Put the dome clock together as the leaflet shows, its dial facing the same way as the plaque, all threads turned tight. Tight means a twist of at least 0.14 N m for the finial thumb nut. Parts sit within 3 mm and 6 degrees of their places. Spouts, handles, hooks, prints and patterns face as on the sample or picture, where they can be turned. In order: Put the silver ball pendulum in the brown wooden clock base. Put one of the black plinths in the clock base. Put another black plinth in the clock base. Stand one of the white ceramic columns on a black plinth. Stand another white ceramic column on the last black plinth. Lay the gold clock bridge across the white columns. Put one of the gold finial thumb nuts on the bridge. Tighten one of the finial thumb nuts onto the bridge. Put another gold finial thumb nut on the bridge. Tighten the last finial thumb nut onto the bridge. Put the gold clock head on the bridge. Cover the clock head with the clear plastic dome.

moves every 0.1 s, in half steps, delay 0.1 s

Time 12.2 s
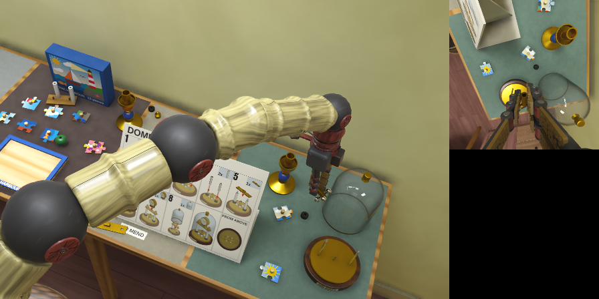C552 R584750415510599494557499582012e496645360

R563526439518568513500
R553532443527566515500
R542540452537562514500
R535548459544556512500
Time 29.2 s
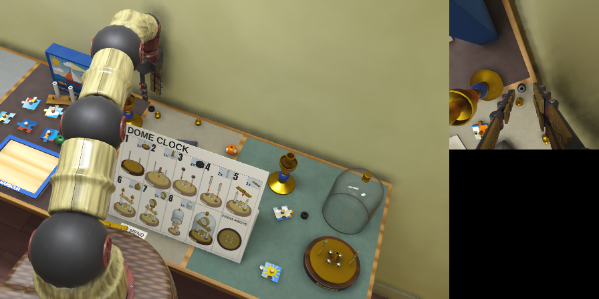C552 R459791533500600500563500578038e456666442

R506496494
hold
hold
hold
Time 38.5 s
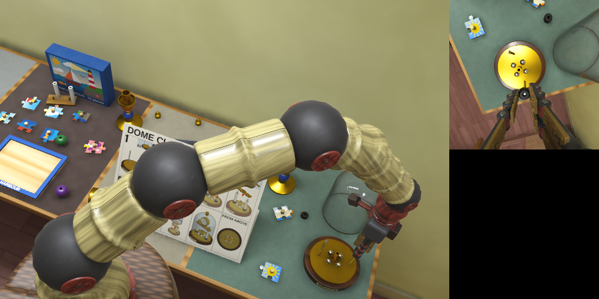C552 R615777387499600499558501582021e544632363

R499500499
hold
hold
hold
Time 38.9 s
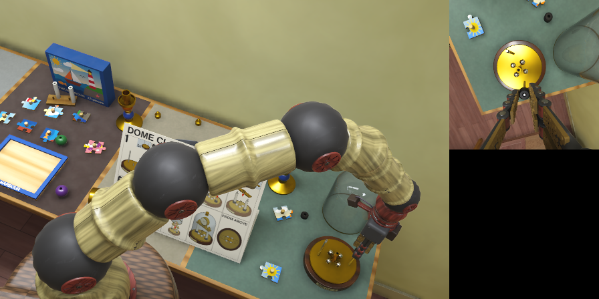C552 R615778387499600499558501582021e545633363

R499508499
R499524499
R499550499
R499566499
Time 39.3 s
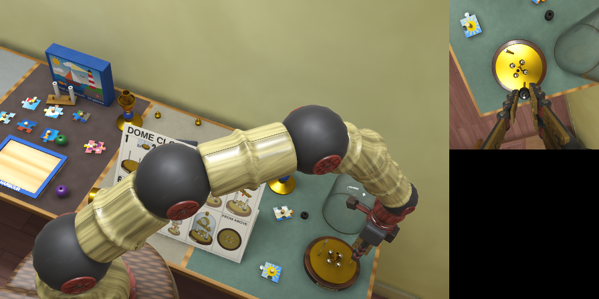C552 R616782387499600499558501582021e545635363

R499570499
R499560499
R499540499
R497520497
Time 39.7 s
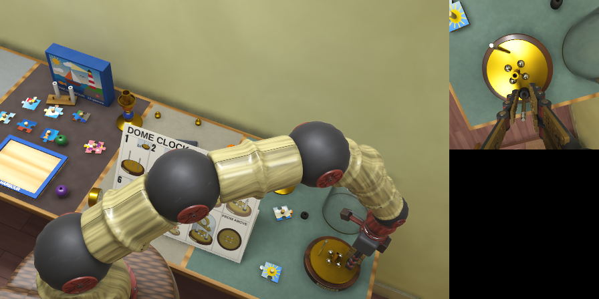C552 R616796387499600499558502582021e549646365

R497506497
hold
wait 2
R499496499500500500510
hold
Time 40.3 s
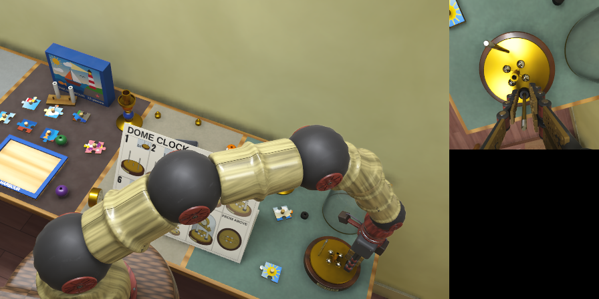C552 R616799387499600499558501582021e550649365

hold
hold
hold
hold
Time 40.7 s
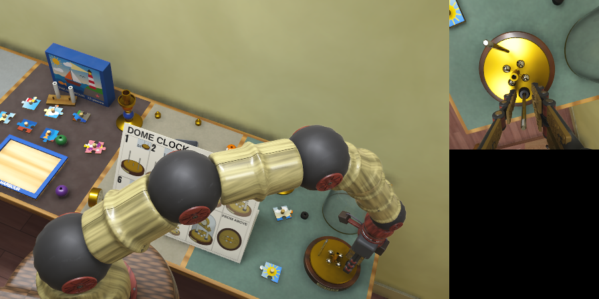C552 R616799387499600499558501582031e550649365

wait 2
R496470499
R496440499
R499410499
R494402500
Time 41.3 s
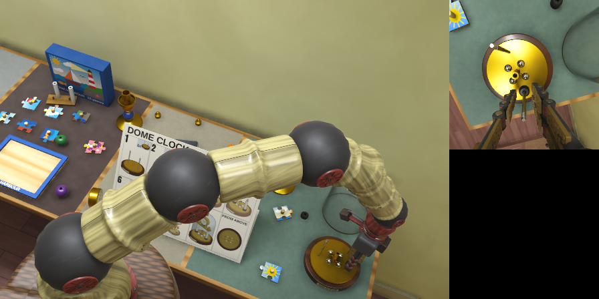C552 R616793387500600499558501582031e548644364

R490398507500496500500
R480406517501490501500
R462436541501482501500
R439470564499472501500
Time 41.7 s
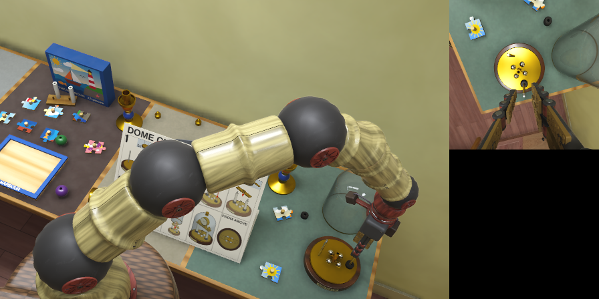C552 R614773389500600499555500584031e542629363

R428490578499468501500
R430496577500466500507
R432514568501466501500
R438536562501466501500
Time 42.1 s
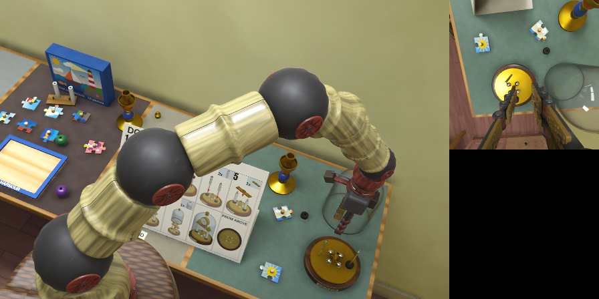C552 R601770404500600499535501594031e534623372

R455556562501466501500
R472564568501468499500
R482560567501470499500
R483554559503472500500
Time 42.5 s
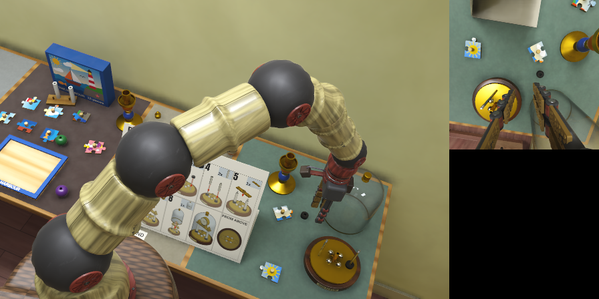C552 R591780418500600499511501599039e533630382

R486540545503478500500
R490526530503486500500
R494508514
R496500501501498499500
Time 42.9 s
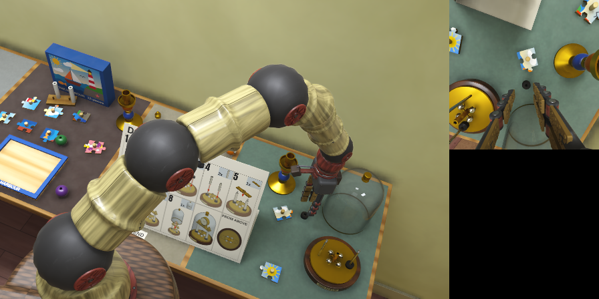C552 R589790429500600499495500600038e533639389

hold
hold
R501518499
R503542500
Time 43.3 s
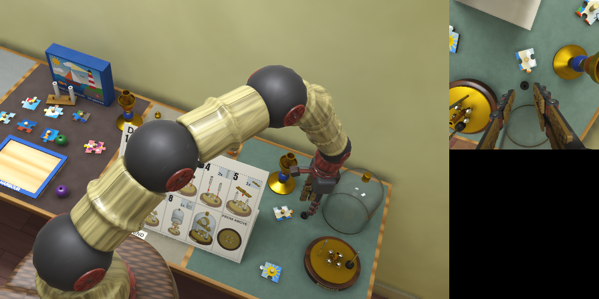C552 R588791429500600500494500600038e533640389

R501554499
R501550499
R499538499
R496526496
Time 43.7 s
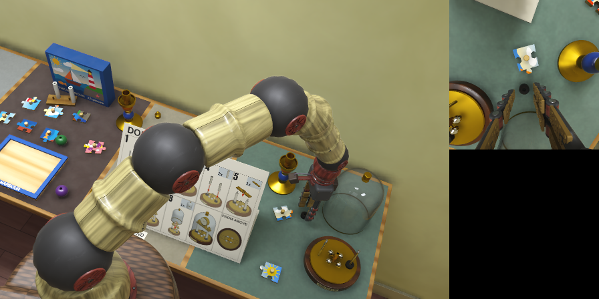C552 R589802430500600500494500600038e536648391

R497510497
R499500499
hold
R497496500500500500472
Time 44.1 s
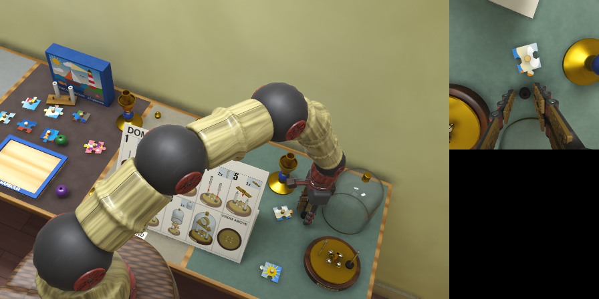C552 R589806429500600500494500600038e536652391

hold
hold
hold
hold
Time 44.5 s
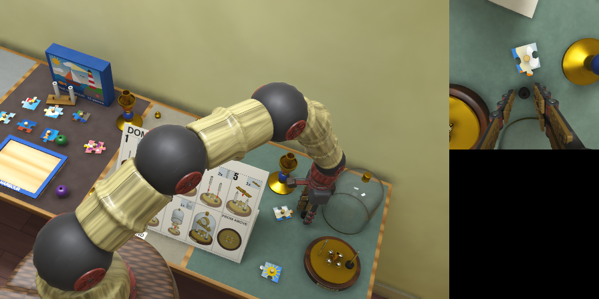C552 R589806430500600500494500600038e536652391

hold
hold
hold
hold
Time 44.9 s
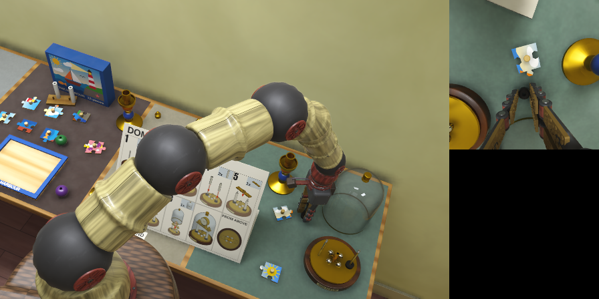C552 R589806429500600500494500600023e536652391

hold
hold
hold
hold
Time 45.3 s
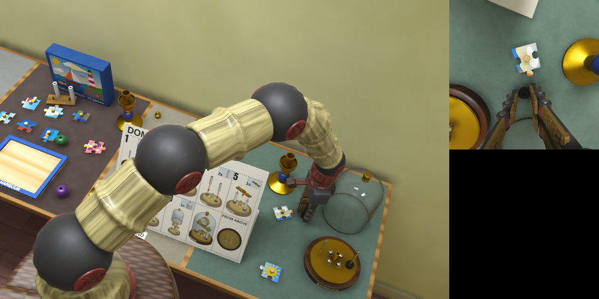C552 R589806430500600500494500600022e536652391

hold
R499472493
R500446486
R506426463500502500500
R507422439
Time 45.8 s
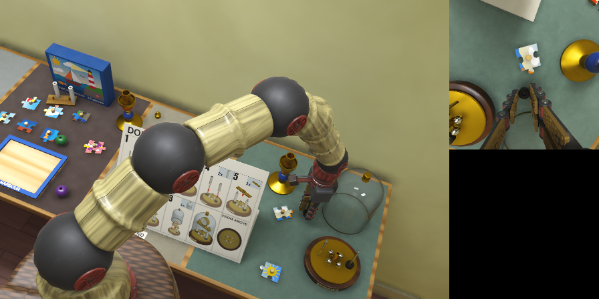C552 R589799428501600500494500600022e535647390

R510418428499502501500
R510416425499504501500
R505416426
R505418426499502501500
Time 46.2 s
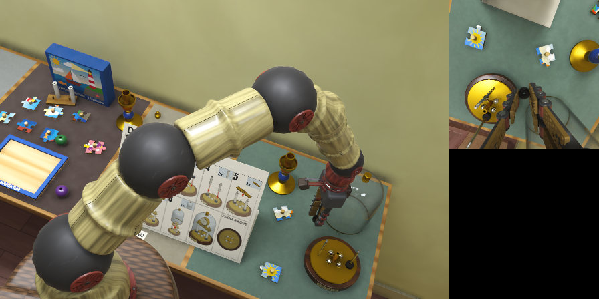C552 R592782413500600500496500600022e534632380

R507432422497502500500
R508454421497504500500
R505484438
R503504460
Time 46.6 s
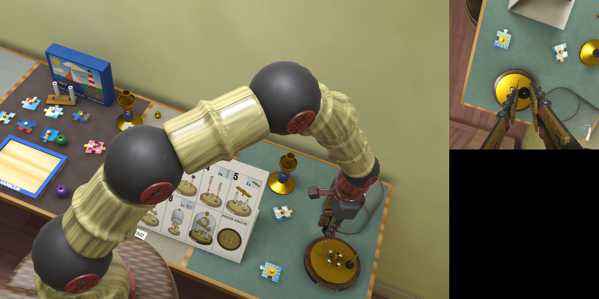C552 R594770397501600500498500600022e532620369

R500508483
hold
hold
R496496499500500500500
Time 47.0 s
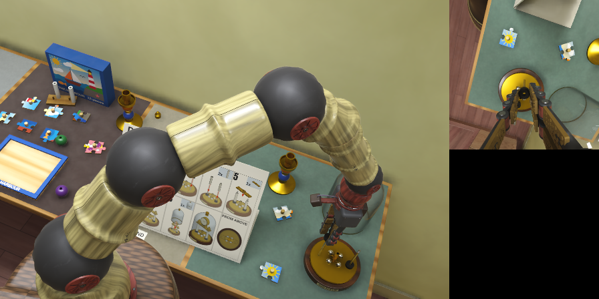C552 R594772394500600499499501600022e533620367

hold
R500502497
R500508497
R499510499
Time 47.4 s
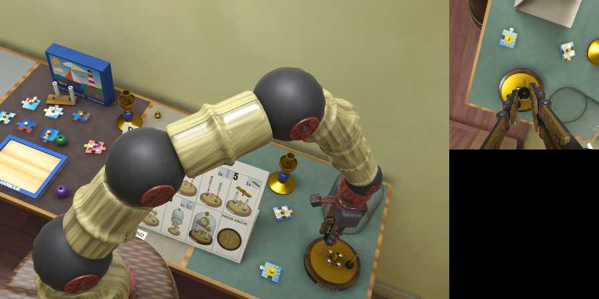C552 R594772394500600499499501600022e533620367

R499508499
R497510497
R497514497
R499512499
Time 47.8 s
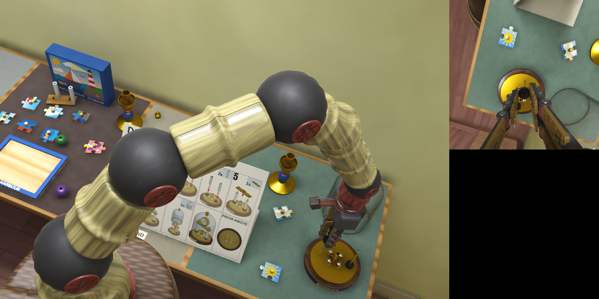C552 R594775394500600499499501600022e534622367

R497508500
R497502500
R497500497
hold
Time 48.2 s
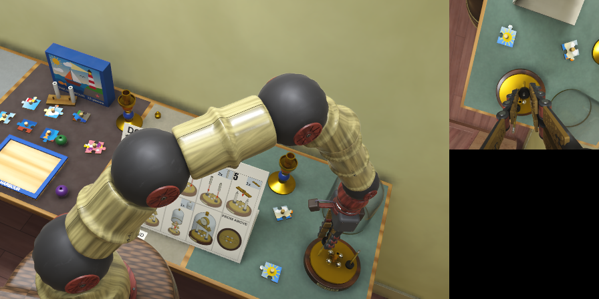C552 R594778394500600499499501600022e535624368

R497496497
R496498499
R497510500
R499526499
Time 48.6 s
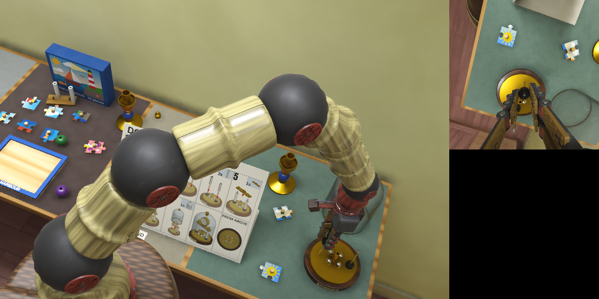C552 R594778394500600499499501600022e535624368

R499550499
R499566499
R497570497
R499560499
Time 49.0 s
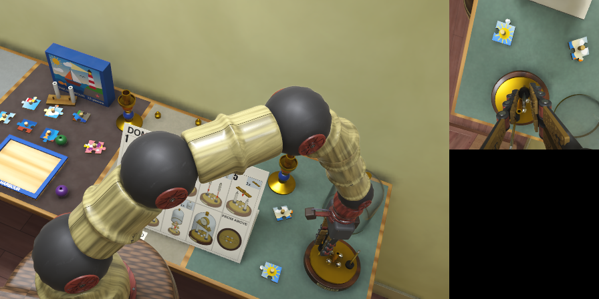C552 R594790394499600499499501600022e539632369

R499540499
R496520499
R499504499
R499498499
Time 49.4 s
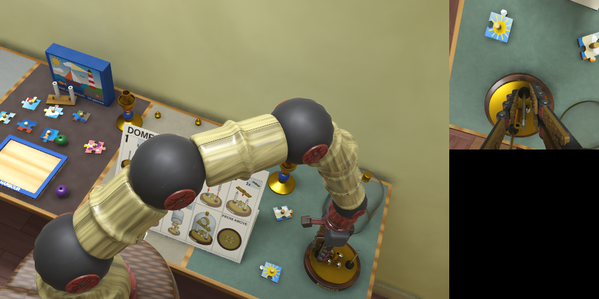C552 R594799394500600499499501600022e542640371

hold
hold
R499496499500500500510
R497496497500500500509
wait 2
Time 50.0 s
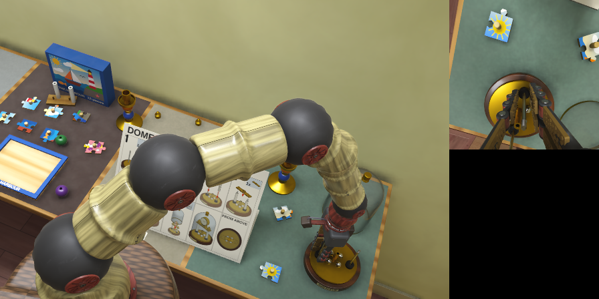C552 R594799394500600499499501600022e542640371

R497496500
hold
hold
hold
hold
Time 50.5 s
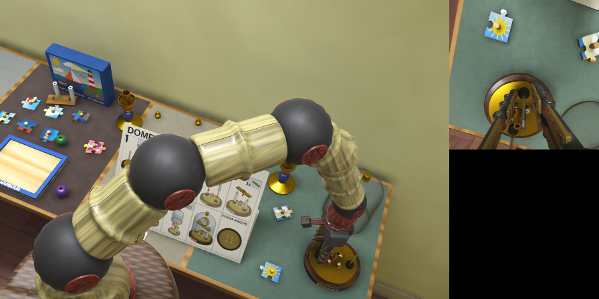C552 R594799394500600499499501600031e542640371

hold
R499466499
R499434499
R499402499
R493392499500498500497
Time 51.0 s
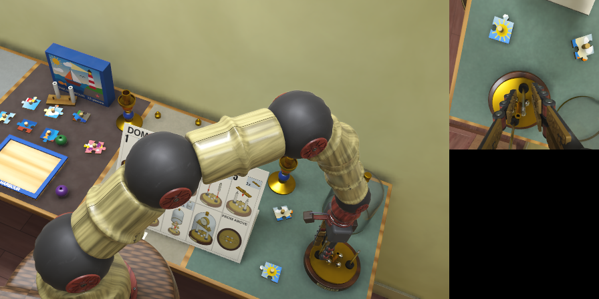C552 R594790394500600499499501600031e540635370

R489388506500494503500
R476402518500486506500
R452438545499468507500
R430474568497452511500
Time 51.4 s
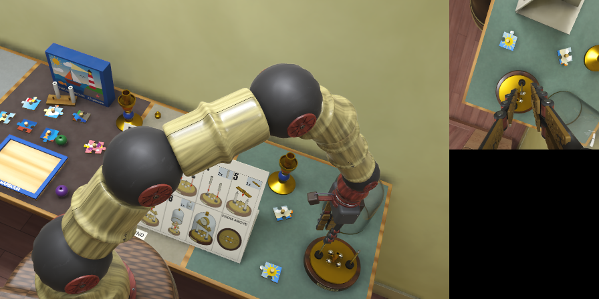C552 R591769397499600500491500600028e531619368

R415492579496444513500
R415494580496442513500
R414492575494442511500
R413492571493442513500
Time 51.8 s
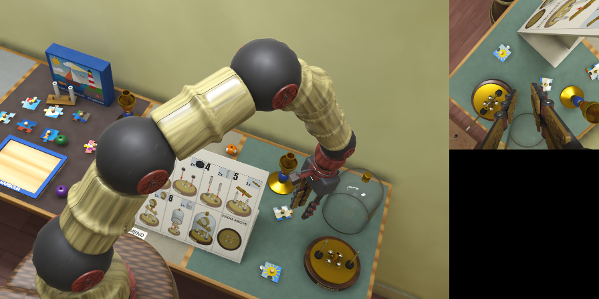C552 R574768413492599494452501588028e524617378

R411494570493444513500
R411496570493444510500
R411496570492442509500
R408494567490442507500
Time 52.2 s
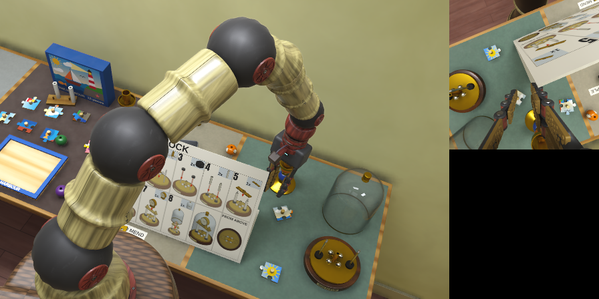C552 R556767429489598484420501560028e516617390

R407496565490444507500
R407496563489444506500
R407498560489444503500
R407498560489444503500
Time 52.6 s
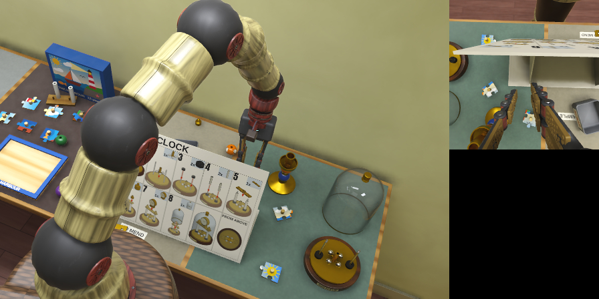C552 R536767443495596471402501521028e503619403

R405498558489442503500
R404498557489442500500
R403498556489444497500
R401500554489444497500
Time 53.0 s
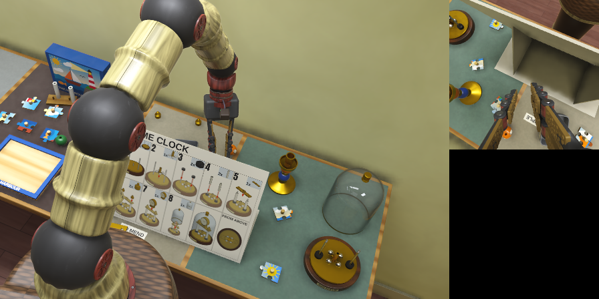C552 R517767456509593463402501479028e487622414

R401500551490444496500
R401500548490444496500
R401502548490444493500
R401502548491444492500
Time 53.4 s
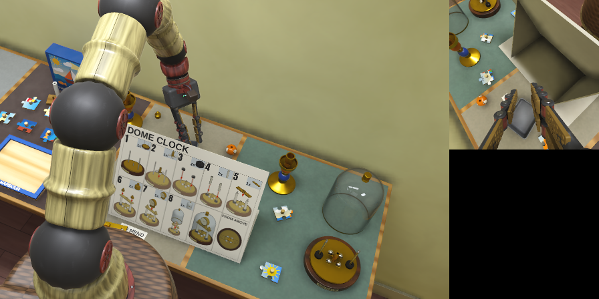C552 R495768467528589463419500441028e469625422

R400502547493444493500
R400502544493444493500
R403502544494444492500
R403502544496444490500
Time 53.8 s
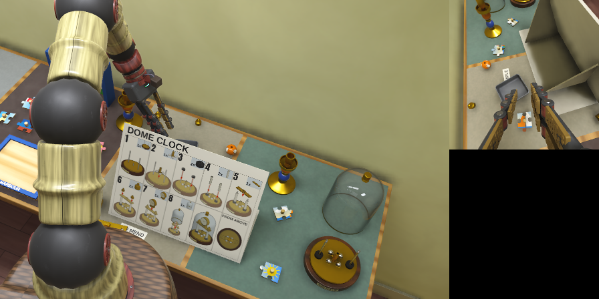C552 R474769478547584473451500413028e449629426

R401504546497444489500
R401504546499444487500
R401504546500444489500
R403504547500444489500
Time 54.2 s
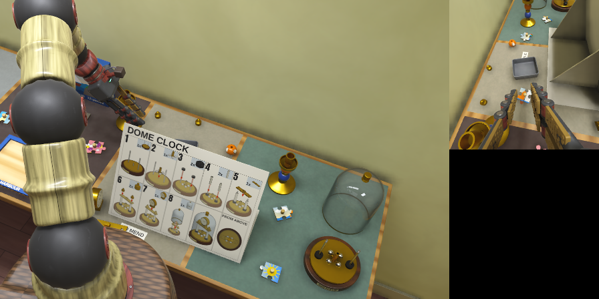C552 R452770488561579494490500400028e430633425

R403504550503442489500
R403506550503442489500
R403508550504444490500
R404508554507444490500
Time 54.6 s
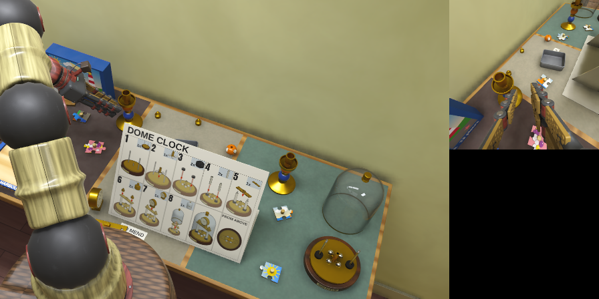C552 R431772499565573521532499405028e415638422

R404510557507442490500
R405512556507442490500
R405510558510442493500
R407512557511442494500
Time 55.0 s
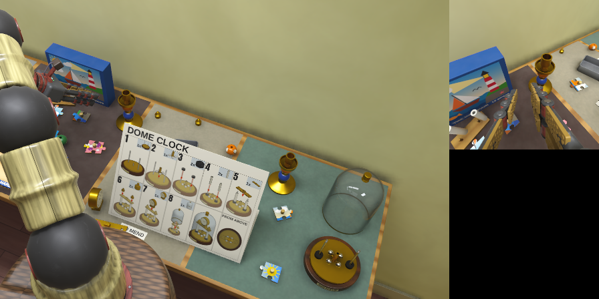C552 R409775511556567550567499426028e404644420

R411514556511444494500
R421512551510450496500
R439508541508460497500
R461504528507472499500
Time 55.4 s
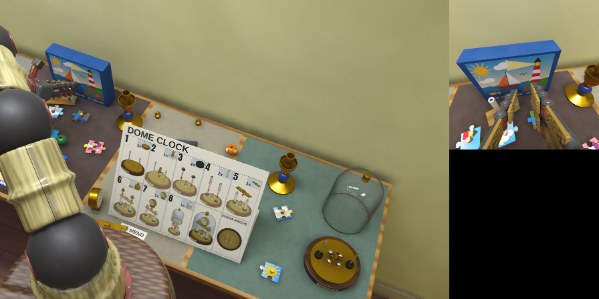C552 R391779523535560571590499456028e400651418

R483502511504486501500
R497496503
hold
Re497502514
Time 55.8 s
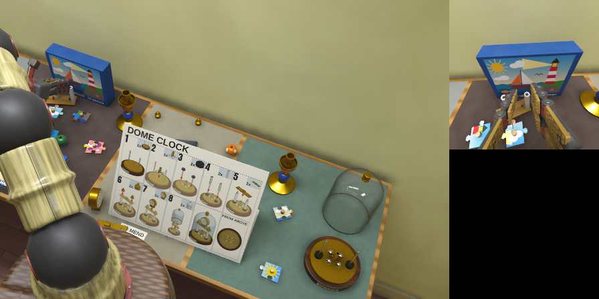C552 R386780525529559576594500465028e400653418

hold
hold
R511518506500500500500
R517540514
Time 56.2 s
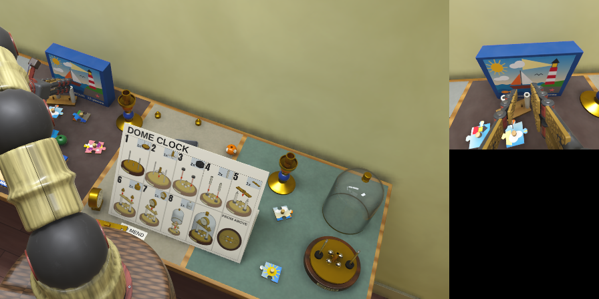C552 R387780526528559576594500465028e400653419

R518556518
R514550520
R511538514
R509524508
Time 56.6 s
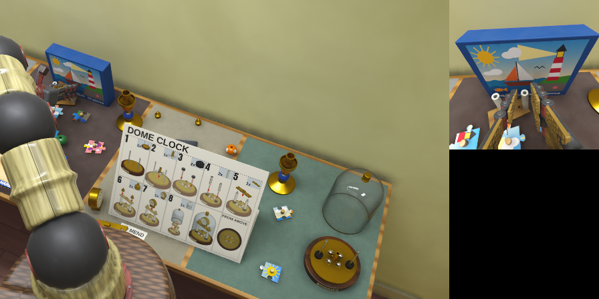C552 R390792530529559575593500464028e401663423

R504510504
hold
hold
R503494497500500500480
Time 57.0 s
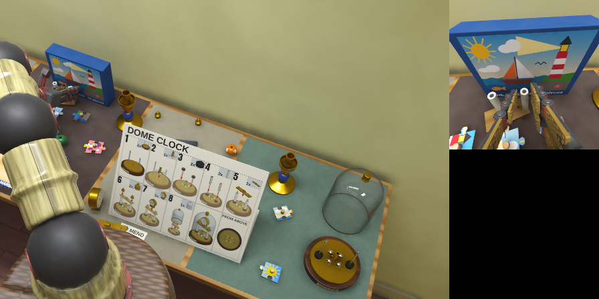C552 R390794531529559576594500465028e401667424

hold
hold
hold
hold
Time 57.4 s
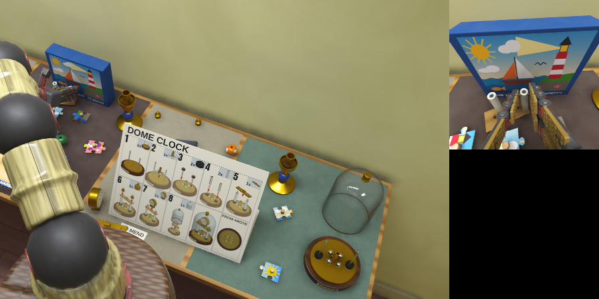C552 R390794531529559576594500465018e401667424

hold
hold
hold
hold
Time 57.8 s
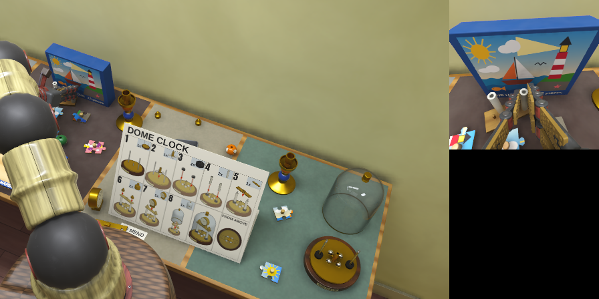C552 R390794531529559576594500465014e401667424

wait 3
R504494496
R506494497
hold
R503496497
hold
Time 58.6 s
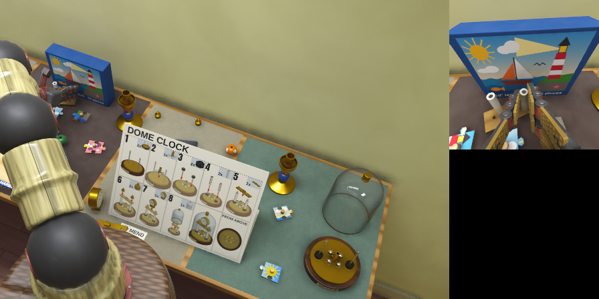C552 R391794531529559576594500465014e402667424

R501492496
R503470497
R506448494
R525436483500504500500
R547440467500508500500
